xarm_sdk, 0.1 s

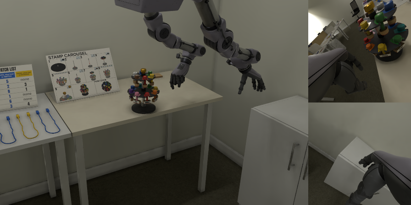R 604 17 991, 0 0 -100, 100 0 0, 96, tips 15 -12 123, 26 105 124, 5 106 125, -16 106 122, -40 102 103. L 368 339 945, 0 0 -100, 94 35 0, 18, tips 15 -23 125, 22 -69 126, 5 -44 74, -11 -40 66, -27 -38 59. Base. Camera -586 -1102 1608, 45 80 -41, 87 -49 1
right.set_servo_cartesian([604.0, 16.7, 990.8, -180.0, 0.0, 90.0])
right.set_gripper_position(850)
right.move_thumb(15.0, -12.1, 123.1)
right.move_index(25.9, 105.4, 124.4)
right.move_middle(5.0, 106.3, 125.3)
right.move_ring(-16.1, 106.2, 121.7)
right.move_little(-39.7, 102.0, 103.2)
left.set_servo_cartesian([368.2, 338.5, 945.4, 180.0, 0.1, 110.8])
left.set_gripper_position(162)
left.move_thumb(14.8, -23.3, 124.6)
left.move_index(22.5, -69.4, 125.8)
left.move_middle(5.0, -43.8, 74.0)
left.move_ring(-11.3, -40.2, 65.9)
left.move_little(-27.1, -37.6, 59.4)
base.move(0.0, 0.0, 0.0)

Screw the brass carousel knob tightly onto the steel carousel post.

finish()
